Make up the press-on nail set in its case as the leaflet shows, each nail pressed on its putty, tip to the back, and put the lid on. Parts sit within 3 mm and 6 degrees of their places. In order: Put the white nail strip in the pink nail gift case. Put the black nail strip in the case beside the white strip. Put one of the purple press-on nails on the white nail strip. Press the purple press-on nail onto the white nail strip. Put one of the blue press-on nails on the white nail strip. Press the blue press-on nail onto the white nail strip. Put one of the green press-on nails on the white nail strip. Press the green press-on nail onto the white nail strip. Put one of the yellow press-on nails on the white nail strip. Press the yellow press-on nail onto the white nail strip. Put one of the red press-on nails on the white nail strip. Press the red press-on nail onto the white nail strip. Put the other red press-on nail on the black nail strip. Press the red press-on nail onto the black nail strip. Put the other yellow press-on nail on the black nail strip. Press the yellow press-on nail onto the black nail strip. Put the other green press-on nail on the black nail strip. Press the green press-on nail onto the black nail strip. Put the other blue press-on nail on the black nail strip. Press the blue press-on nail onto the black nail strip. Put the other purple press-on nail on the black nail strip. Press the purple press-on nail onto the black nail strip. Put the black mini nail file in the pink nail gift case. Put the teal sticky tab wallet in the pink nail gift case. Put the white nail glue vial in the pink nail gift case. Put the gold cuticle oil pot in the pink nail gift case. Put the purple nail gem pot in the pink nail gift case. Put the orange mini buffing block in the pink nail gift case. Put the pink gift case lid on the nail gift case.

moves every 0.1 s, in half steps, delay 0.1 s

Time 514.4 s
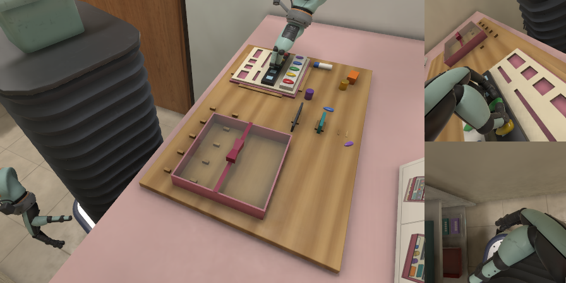C548 R398679326588547499457580458081t513490603i518589604m503590605e342575357 L543607417485598515541492591004t515474590i516451591m506462554e519523473

L500498498502504500500
L498498499500504500500
L498500500500504498500t500497499
L498502500
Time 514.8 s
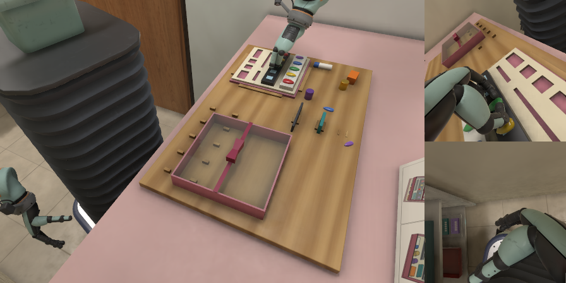C548 R398679326588547499457580458081t513490603i518589604m503590605e342575357 L544607417487598516543492590004t515474590i516451591m506462554e519524473

L500502498500502500500
hold
Lt500495498i500504498
Lt500494498i501505498
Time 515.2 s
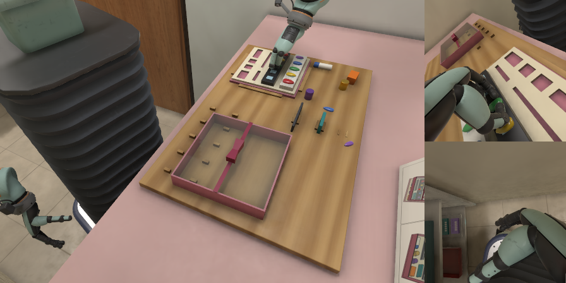C548 R398679326588547499457580458081t513490603i518589604m503590605e342575357 L544608417487598516544492589005t515474591i516451591m506462554e519524472

Lt500493498i501506498
Lt500494498i501505498
Lt500498499i500502499
Lt500501500i500499500
Lt500502500i500498500
Lt500503500i500497500
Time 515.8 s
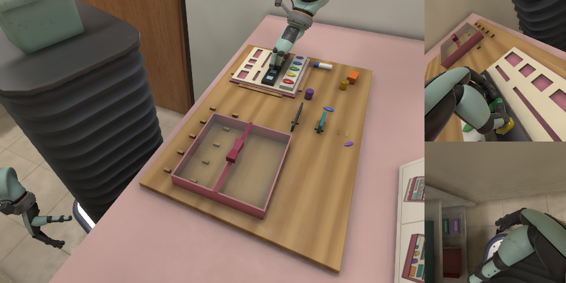C548 R398679326588547499457580458081t513490603i518589604m503590605e342575357 L544608417487598516544492589005t516474591i516451591m506462554e519524472

Lt500503500i499496500
Lt500503500i499495501
Li499495501
Li499495501
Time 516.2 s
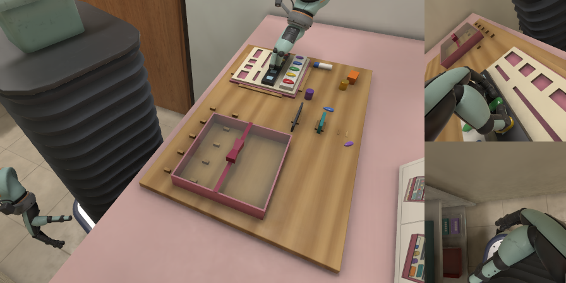C548 R398679326588547499457580458081t513490603i518589604m503590605e342575357 L544608417487598516544492589010t515478591i515448590m506462554e519524472

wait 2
Li499497501
hold
Li499498501
hold
L498496499i499499501
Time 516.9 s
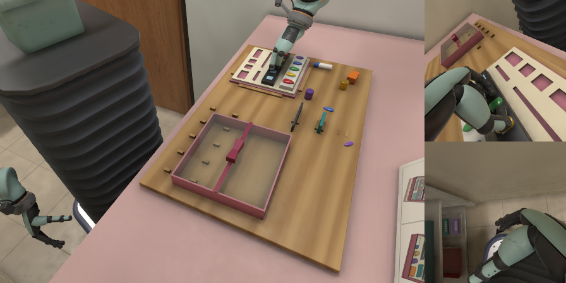C548 R398679326588547499457580458081t513490603i518589604m503590605e342575357 L544608417487598516544492589012t515478591i515445590m506462554e519524472

L498492499
L500480498
L501472496498500500500m500501502
L502478489495500503500t499500500m500501505
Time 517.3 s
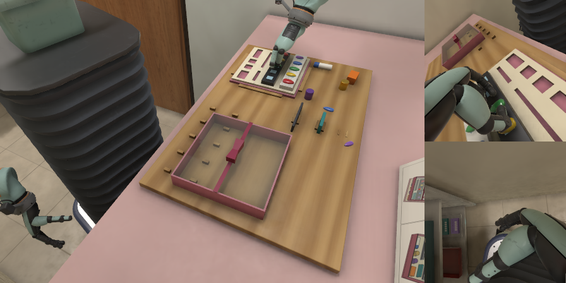C548 R398679326588547499457580458081t513490603i518589604m503590605e342575357 L544605417487598515544492589013t515478591i514444591m506463554e519522473

L506488480491500504500t499499500i500501500m500501506
L509494475489500505500i500501500m500500505
L507496478489500505500i500500501m500500504
L503496487493500504500i500499500
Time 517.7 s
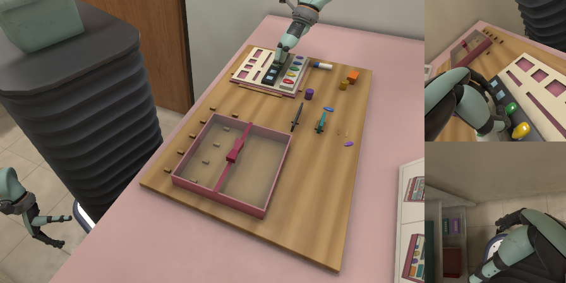C548 R398679326588547499457580458081t513490603i518589604m503590605e342575357 L545603412483598508545501590011t515478591i514444592m506463561e520525471

L501496494
hold
hold
L493500504
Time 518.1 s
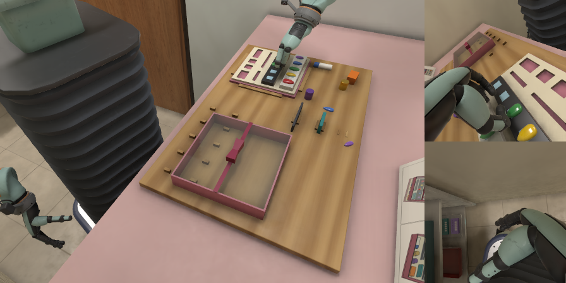C548 R398679326588547499457580458081t513490603i518589604m503590605e342575357 L546603412482598506544502590011t515477591i514443592m506464562e520526471

L487504505
L485506506
L485508506
L491508504
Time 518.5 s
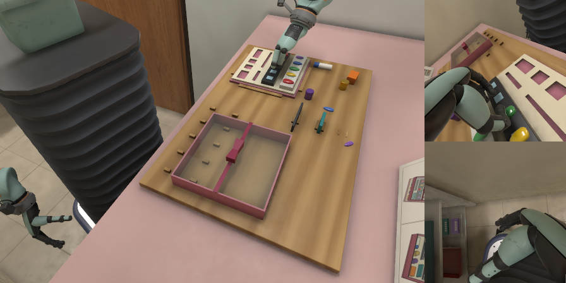C548 R398679326588547499457580458081t513490603i518589604m503590605e342575357 L543606413482598506544502590011t515477591i514443592m506464562e519526472

L496506501
L500506498
L500508498
L498508499
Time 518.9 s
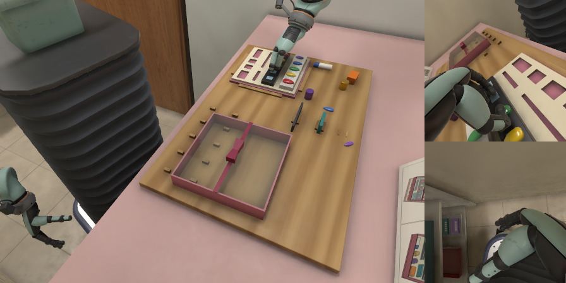C548 R398679326588547499457580458081t513490603i518589604m503590605e342575357 L543607413482598506544502590011t515477589i514443592m506464562e519527472

hold
Lt499501502
hold
L498504499t498501502
L498490499t498501503
L498474499t498502503
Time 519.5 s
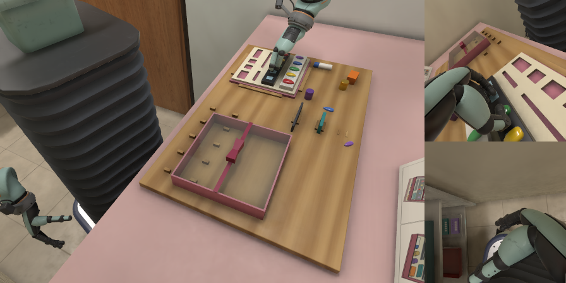C548 R398679326588547499457580458081t513490603i518589604m503590605e342575357 L543606413483598507544502590011t514477590i514443592m506464562e519526472

L500464498t500500501
L498466500t501500499
L496480499t501499499
L498492499
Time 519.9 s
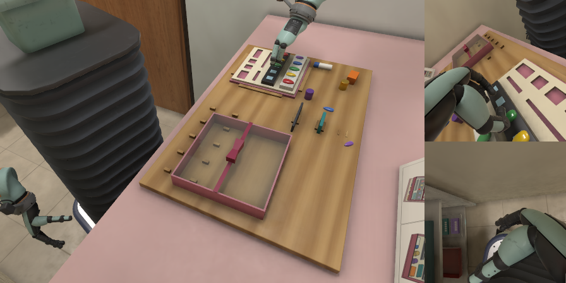C548 R398679326588547499457580458081t513490603i518589604m503590605e342575357 L543600413482598507544502590012t514478591i514443592m506464562e519522474

hold
hold
hold
hold
Lt500502503i499497505
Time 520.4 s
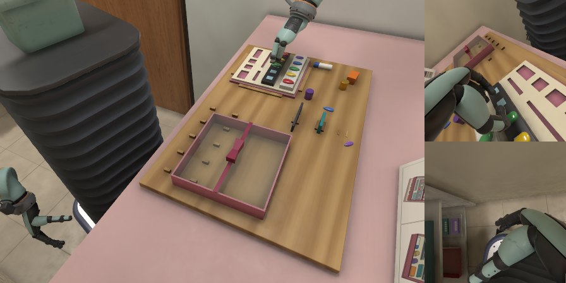C548 R398679326588547499457580458081t513490603i518589604m503590605e342575357 L543600413482598506544502590011t514477591i514443592m506464562e519522474

Lt500511510i498487512
Lt501523513i498475512
Lt501527509i500476507
Lt500521503i501482500
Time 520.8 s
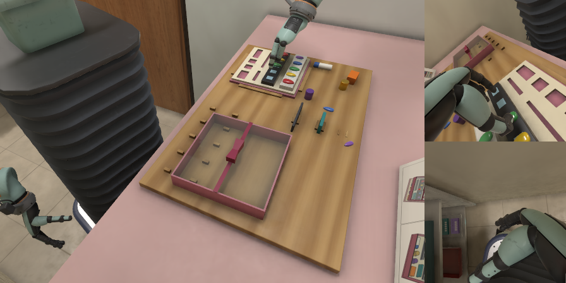C548 R398679326588547499457580458081t513490603i518589604m503590605e342575357 L543600413482598506544502590050t515502605i512416605m506464562e519522474

Lt498511499
Lt498505499
hold
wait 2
Le498508500
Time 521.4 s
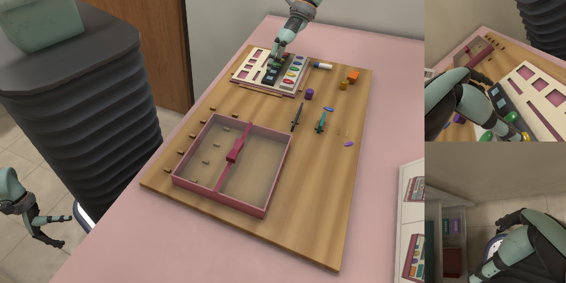C548 R398679326588547499457580458081t513490603i518589604m503590605e342575357 L543600413482598506544502590060t513510603i513411604m506464562e519522474

Le489526507
Le483540508
Le481546506
Le479548505
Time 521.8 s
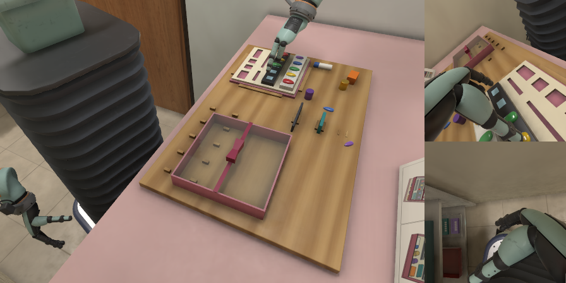C548 R398679326588547499457580458081t513490603i518589604m503590605e342575357 L543600413482598506544502590060t513510603i513411604m506464562e515530475

Le478550501
hold
hold
hold
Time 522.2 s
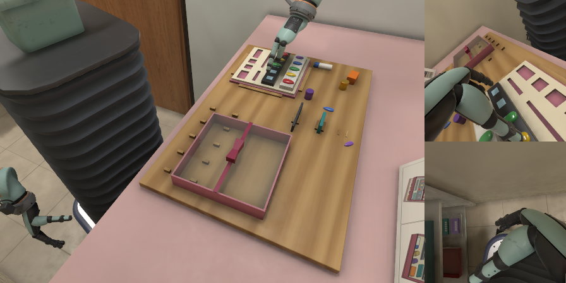C548 R398679326588547499457580458081t513490603i518589604m503590605e342575356 L543600413482598506544502590060t513510603i513411604m506464562e512536476

hold
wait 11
L503494495500488500500t500497501i500509502
L508490490500472498500t500496501i500511502
L511492485499458496500t500496501
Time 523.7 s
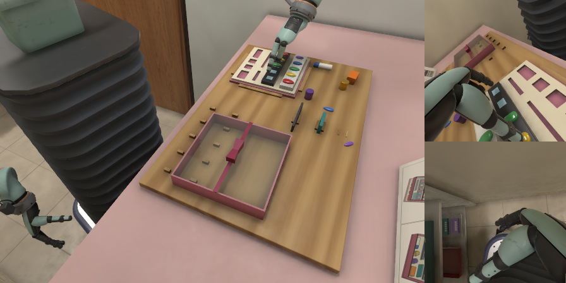C548 R398679326588547499457580458081t513490603i518589604m503590605e342575356 L544600412482598505535502594055t513508604i513418605m506464562e512535477

L514494480499450496500t500494500i500506500
L515496478499442496500t500495500i500505500
L515496478501438496500t500495500i500505500e483496522
L515496478501440496500t500495500i500505500e486492520
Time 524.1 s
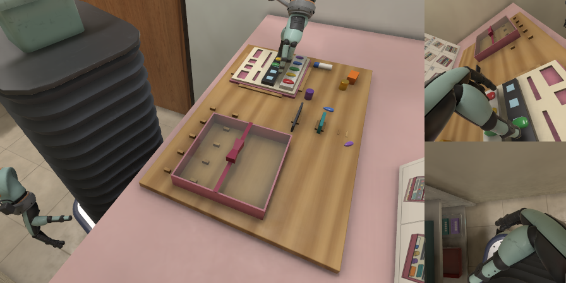C548 R398679326588547499457580458081t513490603i518589604m503590605e342575357 L547599408483599499500501600045t513502604i513425605m506464562e508534482

L513496476499444496500t500495500i500505500e495484513
L512496479499450496500t500495500i500505500
L510498483501458496500t500496500i500505500
L509498486501464496500t500496500i500505500
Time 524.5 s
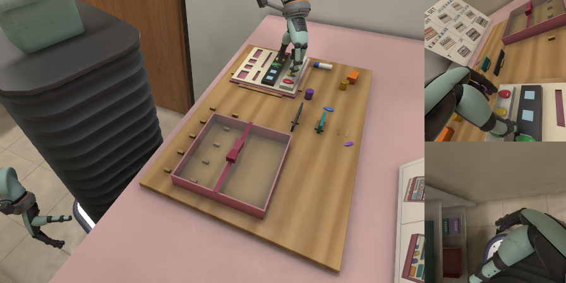C548 R398679326588547499457580458081t513490603i518589604m503590605e342575357 L550599404487599493461501592037t513496605i513431605m506464562e508530483

L507498486501468498500t500496500i500505500
L507496486501468498500t500496500i500505500
L507496486501466498500t500496500i500505500
L509496486501464498500t500495500i500505500
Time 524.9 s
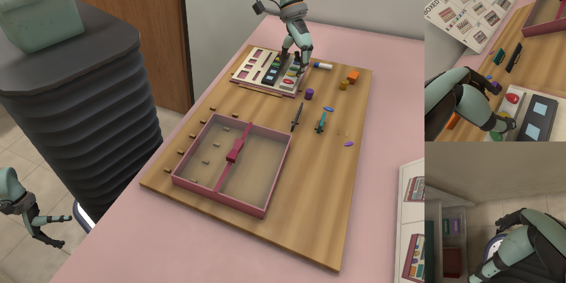C548 R398679326588547499457580458081t513490603i518589604m503590605e342575357 L552599400491599492436501577028t513491604i513438605m506464562e508533483

L509498484501462498500t500495500i500505500
L510498483501456498500t500495500i500505500
L512496481503452497500t500495500i500505500
L513496478504448499500t500495500i500505500
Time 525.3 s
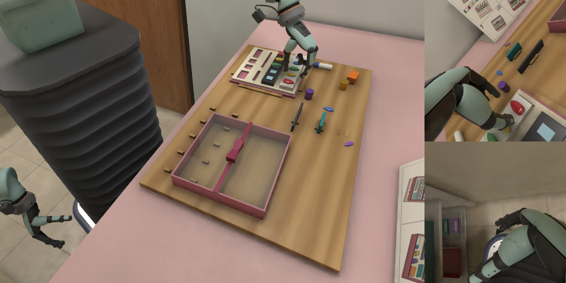C548 R398679326588547499457580458081t513490603i518589604m503590605e342575357 L554600398495599491418501557020t513486604i513443605m506464562e506543479

L515496476504444499500t500495500i500505500
L515498474503440497500t500495500i500505500
L516498474506438499500t499495500i500506500
L516498474506438499500t499495500
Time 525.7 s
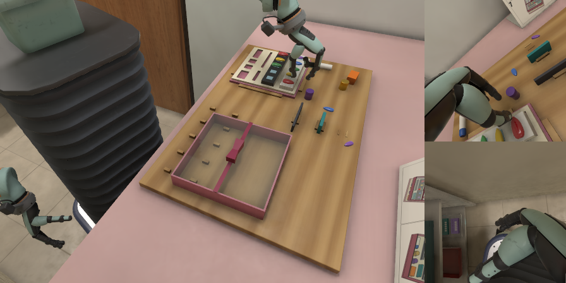C548 R398679326588547499457580458081t513490603i518589604m503590605e342575357 L559599392500600492401500511011t513480605i513450606m506464562e505556466

L515498474504438499500t500495500
L515496474504438501500t500495500
L514498472507438503500t500495500
L516498472507438503500t500495500
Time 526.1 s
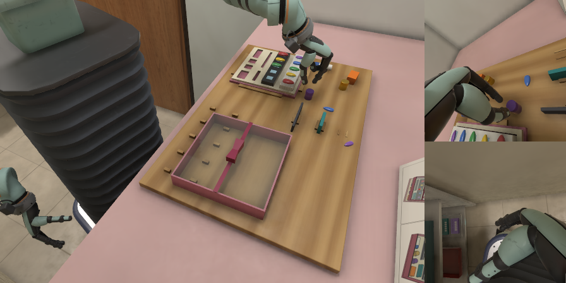C548 R398679326588547499457580458081t513490603i518589604m503590605e342575357 L562599387502600495405500470004t513475605i513453606m506464562e504567445

L516498474504438501500t500495500
L516498474504438501500t501496499i501504499
L515500474505440503500t500497500i500500499
L513502476503446503500t500499500i500499500
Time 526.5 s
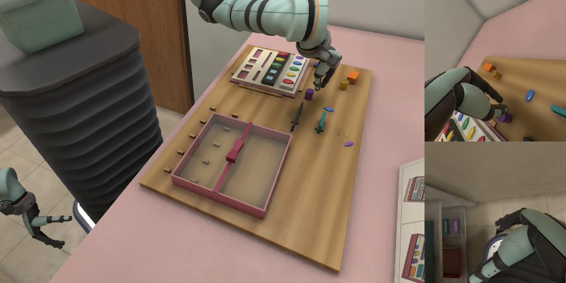C548 R398679326588547499457580458081t513490603i518589604m503590605e342575357 L567599382502600498429500430000t513469604i514454605m506464562e502569420

L510506479502454501500
L505514487502468501500e501478442
L503518493502482501500e500486465
L499512496500492500500
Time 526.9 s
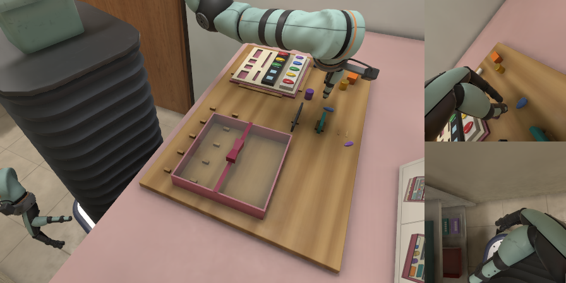C548 R398679326588547499457580458081t513490603i518589604m503590605e342575357 L569603378500600500454500411000t513469604i514452605m506464562e503564407

hold
hold
hold
L508504498498500500500
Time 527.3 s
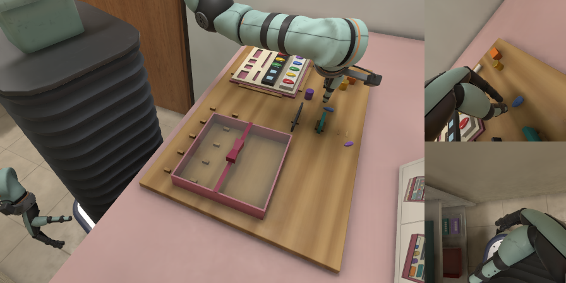C548 R398679326588547499457580458081t513490603i518589604m503590605e342575357 L569604378500600500455500411000t513469604i514452605m506464562e502564407

L516510496496500501500
L516512496
L512514497498500500500
L508514498
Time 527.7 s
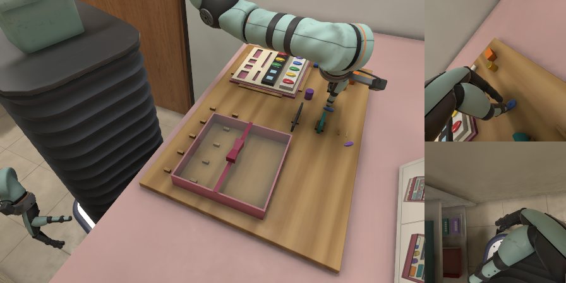C548 R398679326588547499457580458081t513490603i518589604m503590605e342575357 L572607377499600499456498410000t513469604i514452605m506464562e506562406

L504514501498500500500
L500510502
L498506500
L498502500
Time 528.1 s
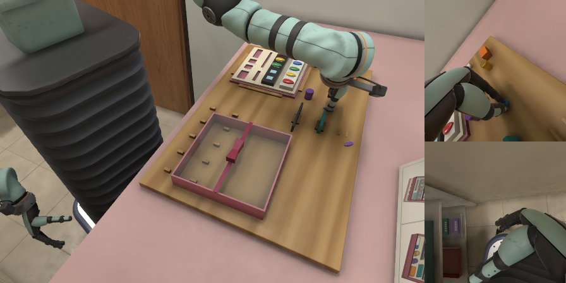C548 R398679326588547499457580458081t513490603i518589604m503590605e342575357 L573610377499600498456498410000t513469604i514452605m506464562e507561406

hold
hold
L498502500500506500500
L496502501500514500500
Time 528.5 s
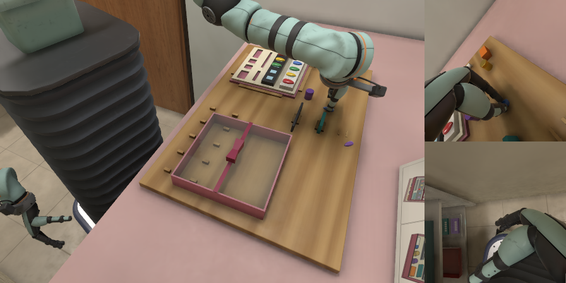C548 R398679326588547499457580458081t513490603i518589604m503590605e342575357 L573610377499600498453498412000t513469604i513452605m506464562e506561407

L497502503499520502500
L497502503499524502500
L497502503500528500500
L495502503500530500500i500501500
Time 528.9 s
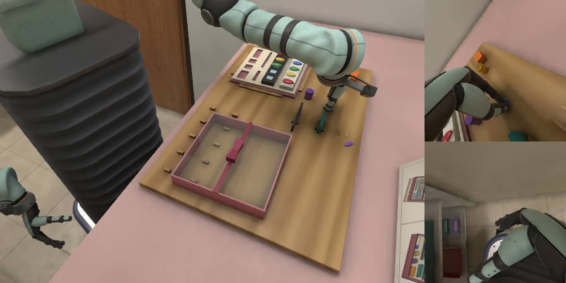C548 R398679326588547499457580458081t513490603i518589604m503590605e342575357 L572610377499600498437498422000t513469604i514452605m506464562e505564412

L495502503500532500500t499500500
L495502503500532500500
L495502503500532502500e504506542
L495502503499532502500
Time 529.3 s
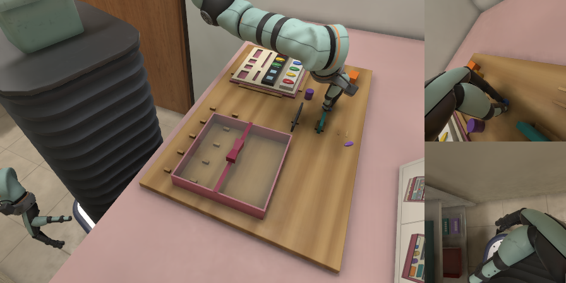C548 R398679326588547499457580458081t513490603i518589604m503590605e342575357 L572610377499600499422498437000t513469604i513452606m506464562e505566420

L494502501499532502500
L494502501500532500500
L495502503500532500500t499501500
L495502503500532502500
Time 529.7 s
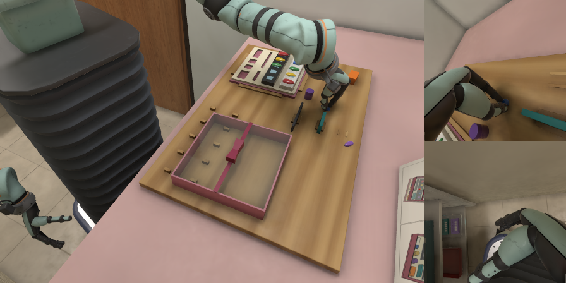C548 R398679326588547499457580458081t513490603i518589604m503590605e342575357 L571610378498600499409498458000t513469604i513452606m506464562e506567429

L493502504500532502500
L493502504499532502500
L492502502498532500500e509488541
L490502502500530500500i500501499
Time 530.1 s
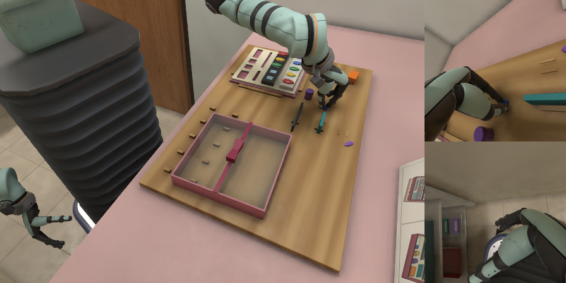C548 R398679326588547499457580458081t513490603i518589604m503590605e342575357 L570610378498600499401498483000t513469604i513452606m506464562e507565437

L491502504500530502500
L489502505500530502500t499500501
L487502505500530500500
L484502504498528500500t501496499i501505499
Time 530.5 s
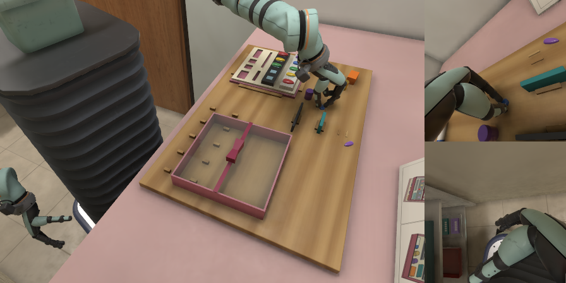C548 R398679326588547499457580458081t513490603i518589604m503590605e342575357 L567610379498600500400498505000t512468605i513452605m506463562e508563445

L482502504499524502500t501494498i501507498m500500498
L482502504500520502500t501494498m500500497
L487502505500516502500t500496499i501505499
L488502503500510502500t500499500i500502500m500500497
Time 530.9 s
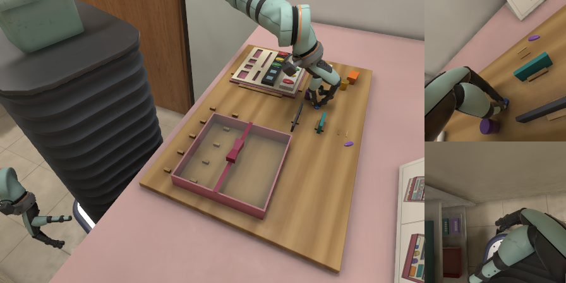C548 R398679326588547499457580458081t513490603i518589604m503590605e342575357 L565610380498600500402498518000t513465604i514455605m506463559e508561450

L492502502500506500500t500500499i500501500
Lt500501500m500500499
Li500499500m500500501
Lt500501500
L496504501m500500502
L494504501500502500500
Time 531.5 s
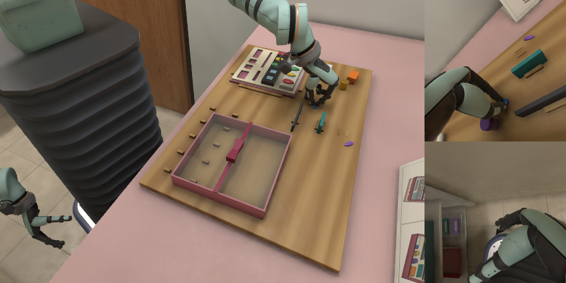C548 R398679326588547499457580458081t513490603i518589604m503590605e342575357 L564610380498600500402498520000t513466604i514455605m506463559e508561451

L488504503500506500500t500499500i500501500
L484504504500510500500t500497500i500503499
L481504505500512500500t500497499i501504499m500500498
L479504505500512500500t500497499
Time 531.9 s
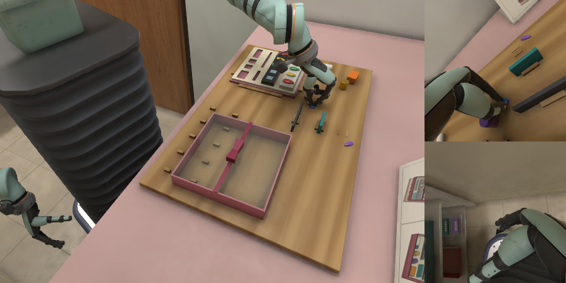C548 R398679326588547499457580458081t513490603i518589604m503590605e342575357 L561610380499600500404499526000t513466604i514455605m506463559e507561454

L477504507502510500500t500498500i501503500m500500498
L475504506500504500500t500499500i500502500
L473504506500496502500t500501500i500500499m500500501
L473504506500492502500i500500499
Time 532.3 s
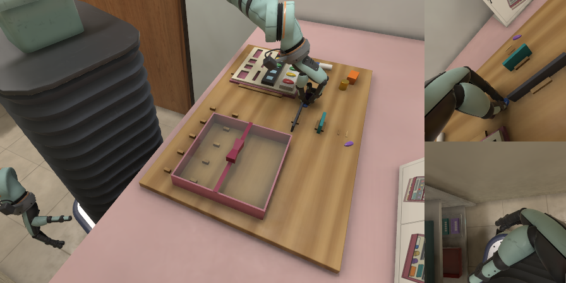C548 R398679326588547499457580458081t513490603i518589604m503590605e342575357 L557610382499600500404500530000t513465604i514455605m506463558e505561457

L474504502500492502500t500502500i500499500m500500502
L476504502500492500500e490508500
L474502502t500497499i500504499
L474504502502502501500t500496499m500500498
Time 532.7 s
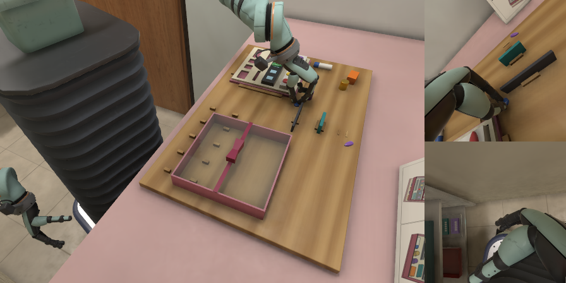C548 R398679326588547499457580458081t513490603i518589604m503590605e342575357 L552610382499600500403500524000t513467604i514454605m506463559e503563458

L475504500502510501500
L480504501500518502500i500505499m500500497
L482504500500524502500t500497500i500504499
L484504502500526500500t500498500i500503499m500500499
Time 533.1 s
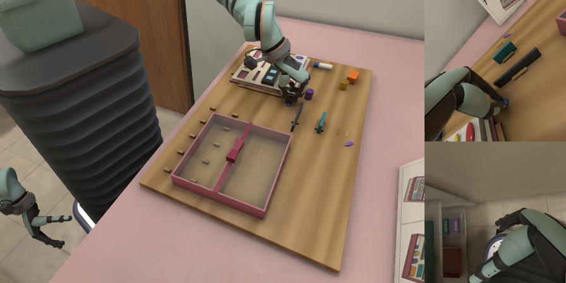C548 R398679326588547499457580458081t513490603i518589604m503590605e342575356 L548610382499600500406499533000t513465603i514455605m506463557e503562461

L486504501500528500500t500501500i500500499m500500501
L488504501500530502500t500499500i500501500m500500502
L490504500500530502500t500502500i500499500
L490504502500530502500m500500502
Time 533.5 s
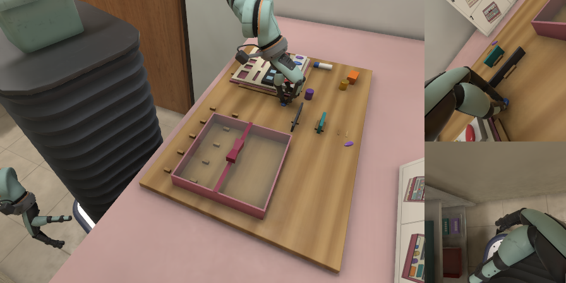C548 R398679326588547499457580458081t513490603i518589604m503590605e342575356 L545610382500600500416499554000t513466604i514455605m506463558e505557466

L488504503500530502500
L490504500500530502500m499500502
L490504500500530500500t500498500i500502500
L490502500500530500500t500496499i501505499m500500499
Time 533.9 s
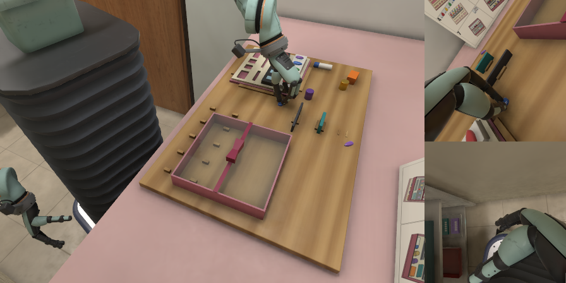C548 R398679326588547499457580458081t513490603i518589604m503590605e342575356 L543610383500600501430499572000t513466604i514455605m505463560e508551469

L490504500500530502500t500494498i501507498m500500497
L490504500500530502500t500496499i501505499
L490504500500530502500t500497499i500503499m500500498
L490504500500530502500t500498500i500502500
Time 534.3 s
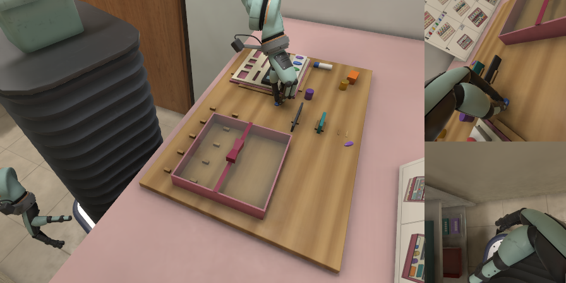C548 R398679326588547499457580458081t513490603i518589604m503590605e342575356 L542610383500600501446499584000t513466604i514455605m505463557e511546470

L490504500500530500500t500499500i500501500m500500501
L490504500500530500500
L490504500500528502500m500500502
L492504502502518501500m500500502
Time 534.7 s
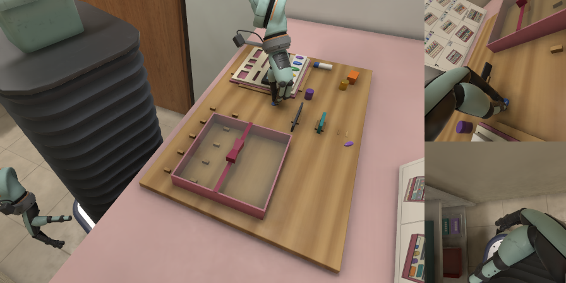C548 R398679326588547499457580458081t513490603i518589604m503590605e342575357 L540609382500600500465500594000t513466604i514455605m505463558e515540470

L496504501t500499500i500500499m500500502
Lt500501500i500499500
Li500500501m500500501
L496504501500502502500m500500501
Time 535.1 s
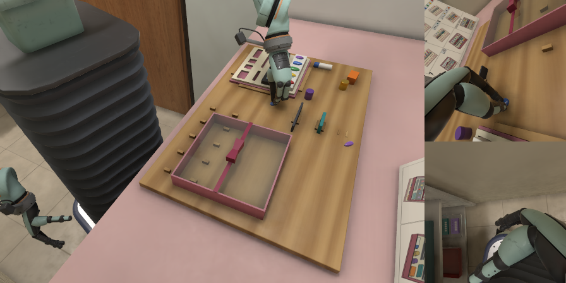C548 R398679326588547499457580458081t513490603i518589604m503590605e342575357 L540609383500600501470499595000t513466604i514455605m505463560e515539470

L494504499500512500500t500502500i500498500
L492504500500524500500i500498499
L490504500500530500500i500497499
L490504500500530502500
